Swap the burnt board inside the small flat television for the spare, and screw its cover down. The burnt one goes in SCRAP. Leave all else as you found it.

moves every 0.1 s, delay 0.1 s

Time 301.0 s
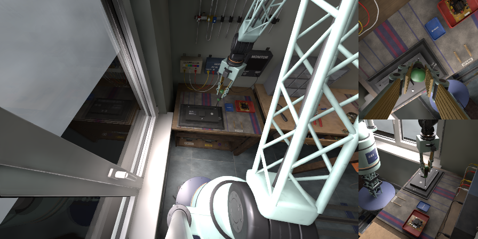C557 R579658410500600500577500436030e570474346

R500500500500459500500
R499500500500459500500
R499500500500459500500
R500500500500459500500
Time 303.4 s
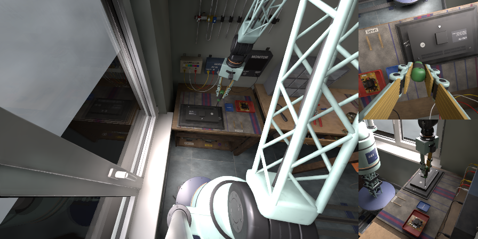C557 R579659409500600500412500548030e570474347

R500502500500539500500
R499502500500542500500
R499502500500542500500
R499502500500542500500
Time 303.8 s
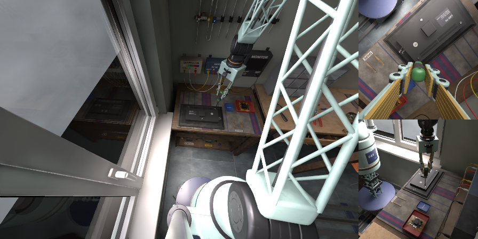C557 R579659409500600500454500589030e570474347

R500502500500542500500
R500502500500542500500
R500502500500542500500
R500502500500542500500
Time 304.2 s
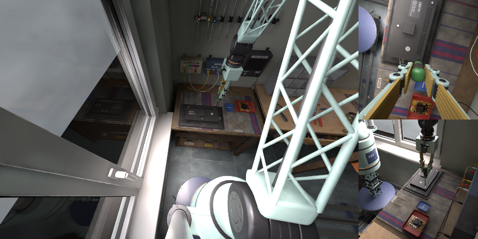C557 R579659409500600500514500599030e570474347

R500502501500542500500
R500502501500542500500
R500502500500542500500
R500502500500542500500
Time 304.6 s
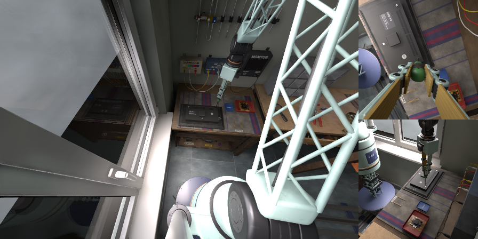C557 R579659410500600500569500573030e570475347

R500502500500542500500
R500502500500542500500
R500502500500542500500
R500502500500542500500
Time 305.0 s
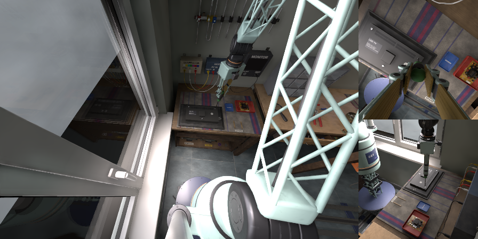C557 R579659410500600500596500527030e570475347

R500502500500542500500
R500502500500542500500
R501502500500543500500
R501502500500542500500
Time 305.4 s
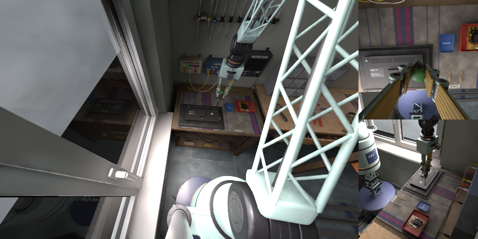C557 R579659410500600500591500459030e570475347

R500502500500542500500
R500502500500542500500
R500502500500542500500
R501502500501542500500
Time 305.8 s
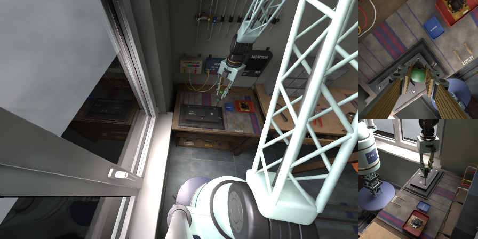C557 R579659410500600500551499414030e570475348

R501502500501542500500
R500502500500542500500
R500502500500542500500
R500502499501542500500
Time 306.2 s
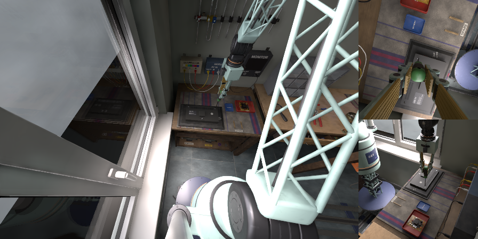C557 R579659410500600500492500400030e570475347

R500502499501543500500
R500502500500540500500
R500502501500525500500
hold
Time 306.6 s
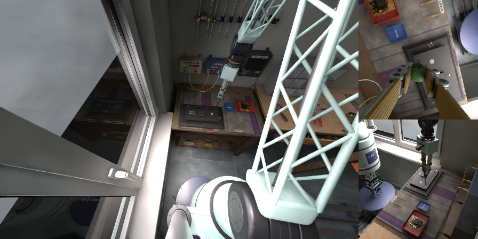C557 R579659409500600499443500418030e570475347

hold
hold
R501499500
R500496500500498500500
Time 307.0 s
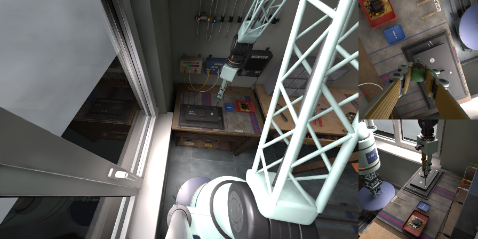C557 R579659409500600500442500418030e570475347

R500495500500484500500
R500497500500467500500
R500499501500459500500
R500500501500459500500
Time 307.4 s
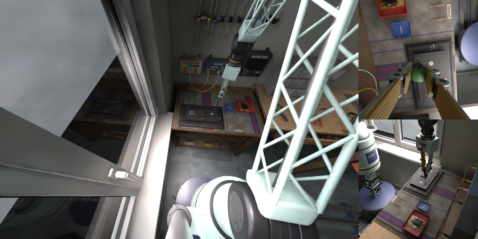C557 R579658410500600500479500402030e570474346

R500500500500459500500
R500500500500459500500
R500499500500459500500
R499499501500458500500
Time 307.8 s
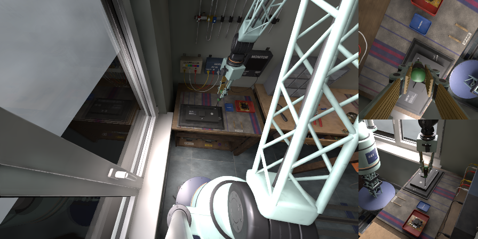C557 R579658410500600500540500408030e570474346

R499500500500458500500
R500500500500459500500
R500500500500459500500
R500500500500459500500
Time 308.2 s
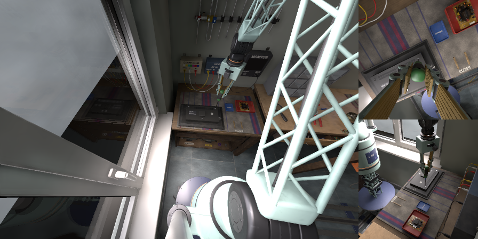C557 R579658410500600500586500449030e570474346

R499500500500459500500
R499500500500459500500
R500499500500459500500
R500500500500458500500
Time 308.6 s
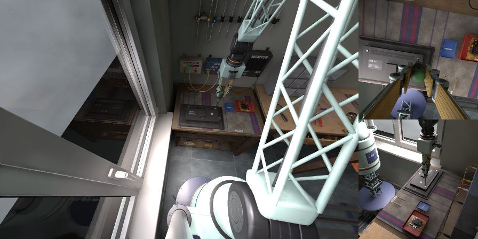C557 R579658410500600500600500509030e570474346

R500500499500458500500
R500500499500458500500
R500499500500459500500
R500500500500459500500
